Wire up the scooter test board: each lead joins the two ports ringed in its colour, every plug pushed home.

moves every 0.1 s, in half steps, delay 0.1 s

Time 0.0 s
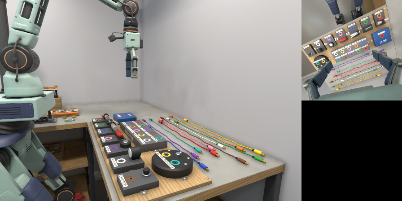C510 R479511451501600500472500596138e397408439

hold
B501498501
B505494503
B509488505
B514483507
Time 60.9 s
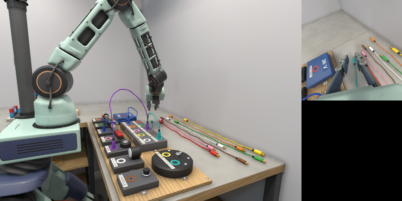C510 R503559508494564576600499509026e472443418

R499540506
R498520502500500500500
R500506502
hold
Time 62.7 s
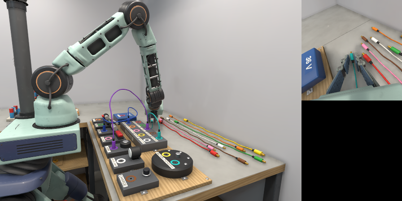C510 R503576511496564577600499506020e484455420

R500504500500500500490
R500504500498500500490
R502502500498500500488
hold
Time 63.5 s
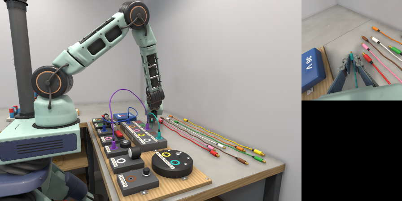C510 R503576511495564577600500507011e484455420

hold
R502476498
R503446495500500498500
R504412479499496494500
R507396460500490490500
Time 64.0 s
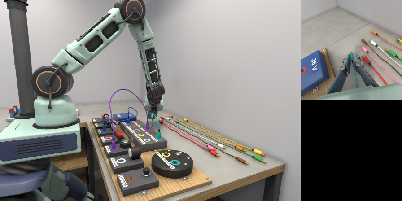C510 R503568510496564577600499507011e481451419

R509390439500478480500
R508398425498466470500
R510410415498454460500
R508422415499446453500
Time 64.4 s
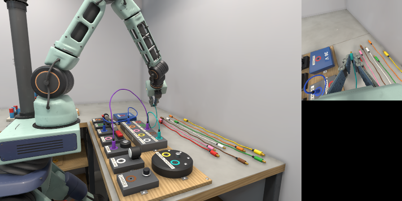C510 R505546496494566575595480525011e463436412

R510434415500440449500
R511444417500438449500
R510452415503438451500
R512458412505436450500
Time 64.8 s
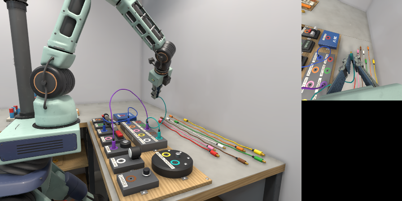C510 R507532478488569571562449560011e451430405

R513466410505438450500
R515472406507436452500
R514476404507436452500
R516484401509434453500
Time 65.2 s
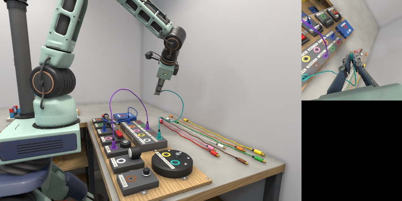C510 R510525458482572567508433574011e448428401

R518488401509434453500
R518494403510436455500
R518498401512434455500
R518502403514434459500
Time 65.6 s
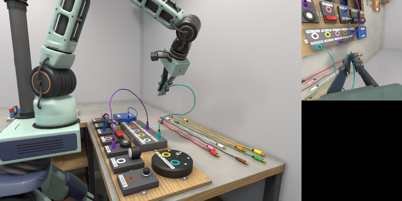C510 R513522437476574562451435559011e451430395

R520506401516434458500
R520510403516434458500
R520514404516434458500
R521516406517434460500
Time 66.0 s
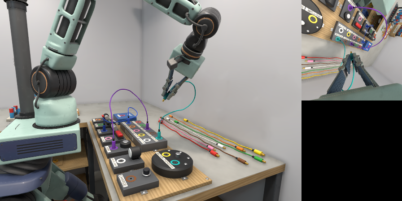C510 R518524415470576558414452517011e459434387

R519520407519434462500
R520524403521432461500
R521532396522436465500
R522540390521442470500
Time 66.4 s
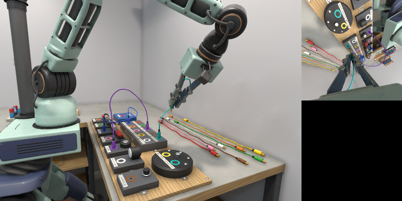C510 R522528394464577553408480466011e467442376

R517552389516454475500
R511564400511466482500
R498584437506480489500
R486596482503492495500
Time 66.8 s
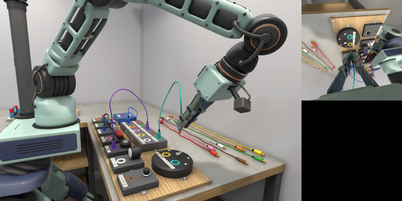C510 R526540372460577550421499438011e475455363

R481586508500496498500
R486564513
R493538507
R498518502
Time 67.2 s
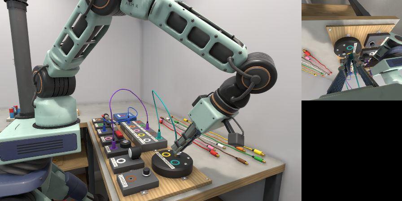C510 R523557372459577549423501436011e477461360

hold
hold
hold
hold
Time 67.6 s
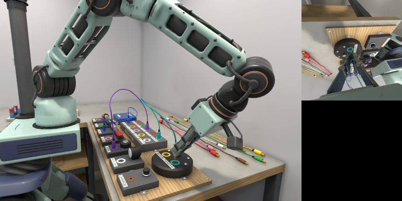C510 R523558372460577549423501436011e478461360

hold
hold
hold
R502508502
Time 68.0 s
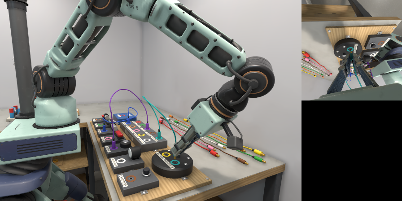C510 R523558373460577549423501436011e478461360

R502516502
R502518502
R500514500
R500512500
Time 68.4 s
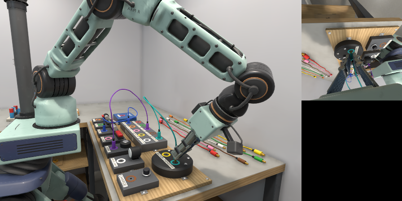C510 R523561373460577549423500436011e479463359

R500512500
hold
hold
R500506502
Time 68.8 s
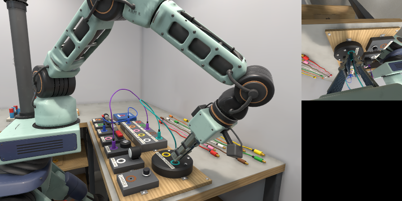C510 R523563373460577549423501436011e479463359

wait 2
R500514502
R500520502
R500522502
R500522502
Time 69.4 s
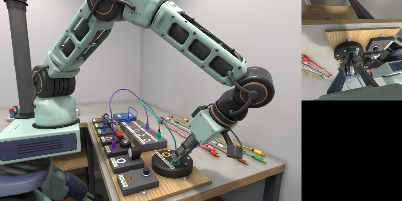C510 R523563373459577550423500436011e480464359

R500518502
hold
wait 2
R500508502
R500500502
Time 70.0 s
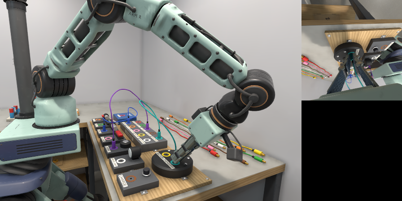C510 R523564373459576550423501436011e480465358

R500498502
hold
hold
R500498502500500500517
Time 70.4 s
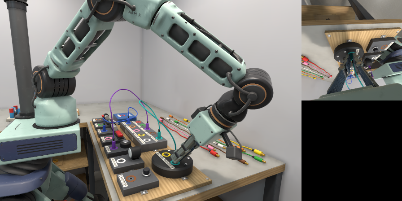C510 R523564373460577549423500436011e479464359

hold
hold
hold
R506490491
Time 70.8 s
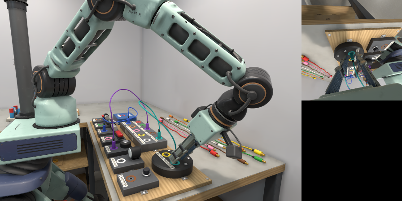C510 R523564373460577549423500436028e479464359

R516470479
R535444471498500498500
R554422471495500497500
R564428504479502488500
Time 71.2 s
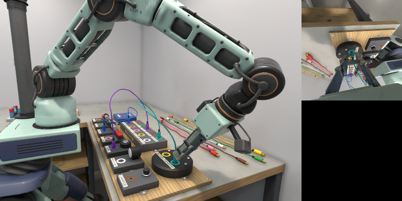C510 R527557369460578549423500436028e480464359

R567456554455506476500
R563476596432510466500
R555492606423512462500
R550498604422512456500
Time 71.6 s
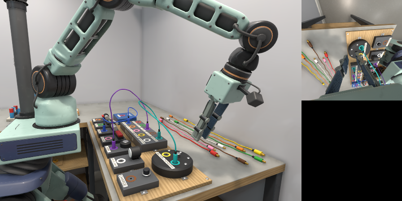C510 R540546378475594524420494441028e477451375

R546500601426510455500
R545502595433510456500e482480621
R546512593434510455500e505508623
R545526585436508455500e525536632
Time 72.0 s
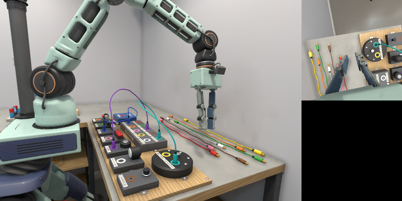C510 R550546400506596472412492452028e470439404

R543558565447506459500
R535588532462504471500
R523592502479502484500
R511574494
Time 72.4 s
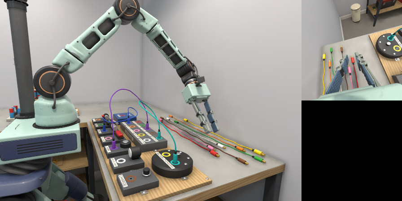C510 R559558414528574439409500459028e477451429

R500544492
R499522496
R500510498
R500504498
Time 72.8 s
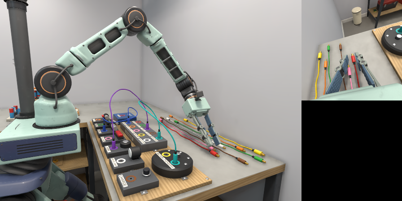C510 R560569413530571436409501459028e482458433

hold
hold
R498510498500500500495
R497522496
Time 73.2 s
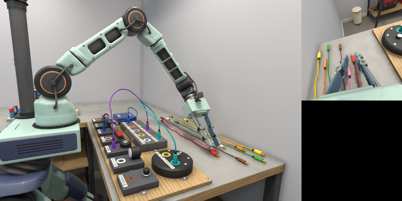C510 R560569413530571436409501459028e482458433

R500530498
R500530500
R500522500
R500514500
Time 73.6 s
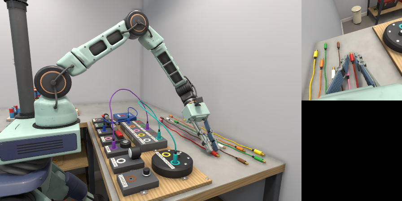C510 R560575413530571436409501459023e484461435

hold
hold
R500504500500500500477
hold
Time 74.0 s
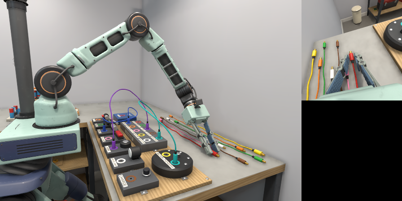C510 R560576413530571436409501459023e484462435

hold
hold
hold
hold
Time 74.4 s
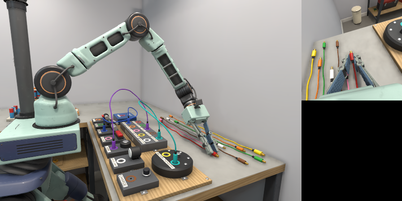C510 R560576412530571436409501459014e484462435

hold
hold
R500474502
R497444507
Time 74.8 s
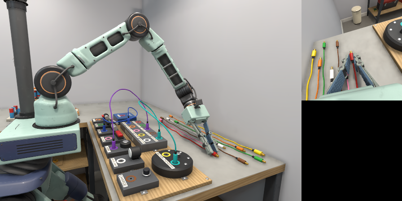C510 R560576412530571436409501459013e484462435

R482412522503498507500
R465400541506494519500
R448408561511490537500
R435426577518484554500
